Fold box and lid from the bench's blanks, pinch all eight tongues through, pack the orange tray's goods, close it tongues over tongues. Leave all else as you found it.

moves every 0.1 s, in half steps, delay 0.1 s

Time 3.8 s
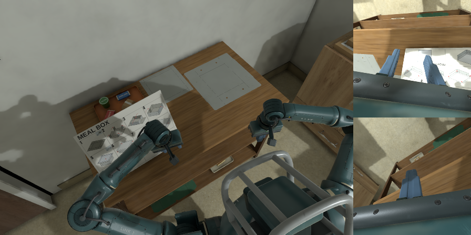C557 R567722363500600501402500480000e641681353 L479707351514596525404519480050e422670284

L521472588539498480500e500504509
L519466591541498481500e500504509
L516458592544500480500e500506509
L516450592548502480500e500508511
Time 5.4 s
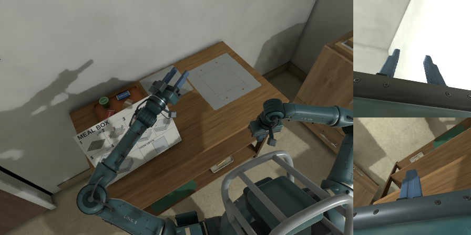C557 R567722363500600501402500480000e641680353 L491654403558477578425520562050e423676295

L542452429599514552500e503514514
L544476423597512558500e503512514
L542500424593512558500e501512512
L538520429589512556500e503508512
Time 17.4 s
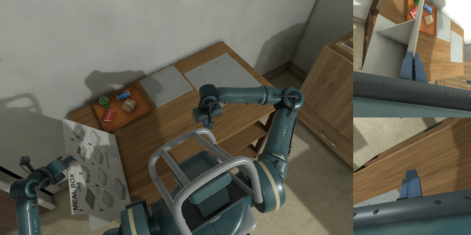C557 R514722382500600501405500468000e588680381 L378706340513566574581450531003e384707237

L500512500
L498514499
L500510500
L501510498
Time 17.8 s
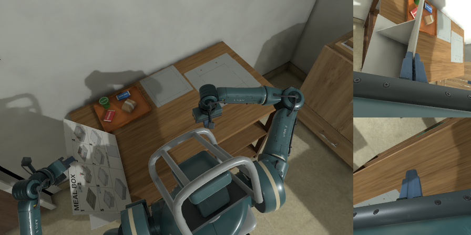C557 R514722382500600501405500468000e588680381 L378708340513566574581450530003e385708236

hold
hold
L502504501
L501500503498500499537
hold
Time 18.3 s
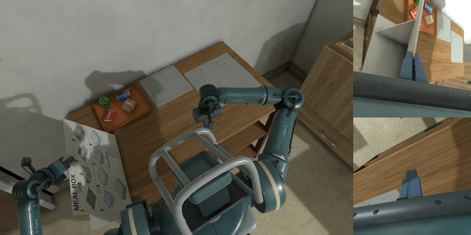C557 R514722382500600501405500468000e588680381 L378708340513566574581450530003e385708236

L499498502
L500500500500500500500
L500500500
hold
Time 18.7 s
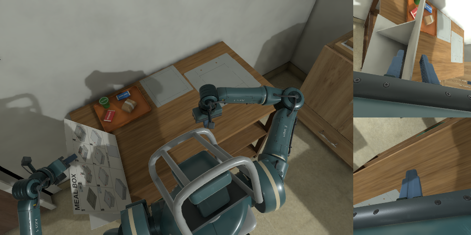C557 R514722382500600501405500468000e588680381 L378708341513566574581450531038e384708236

L498496499
L490480497
L481462493
L473448491
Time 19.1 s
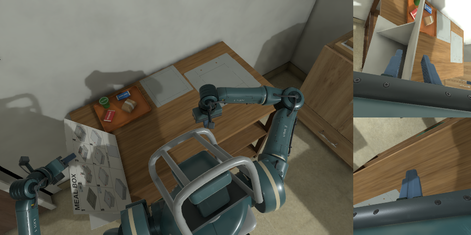C557 R514722382500600501405500468000e588680381 L377705340513566574581450531040e384707237

L469438489
L479434492
L492438498
L500460500499500502500
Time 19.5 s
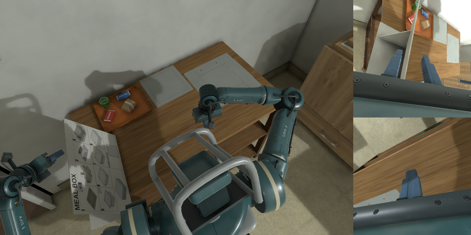C557 R514722382500600501405500468000e588680381 L372692338513566574581450531040e381704242

hold
hold
hold
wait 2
L497502501
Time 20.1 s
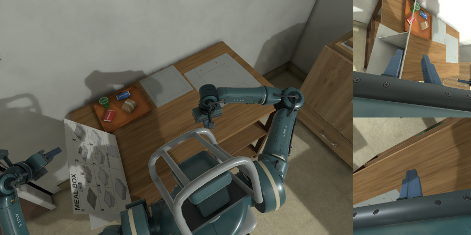C557 R514722382500600501405500468000e588680381 L372689338513566574581450531040e380703245

hold
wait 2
B500499500
B500497500
B500495501
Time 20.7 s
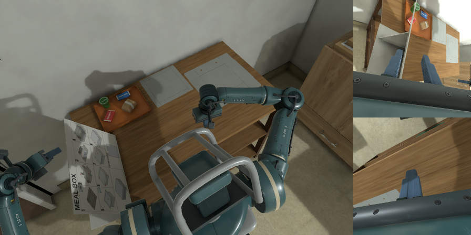C557 R514722382500600501405500468000e589680381 L371689338513566574581450531040e380703245

B501493502
B501490503
B501487503
B501484503
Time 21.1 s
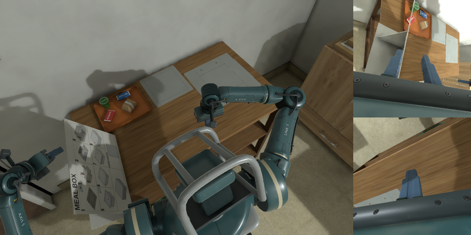C557 R516722383500600501406500467000e591680383 L374689339512566574581450531040e383703245

B502482504
B502480505
B502478505
B502475505
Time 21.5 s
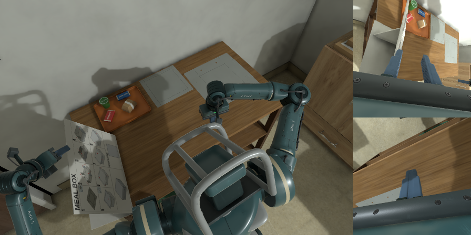C557 R522722387500600501406500466000e596680387 L380689340512566574581450532040e390703247

B502473506
B503471507
B503469507
B503468507
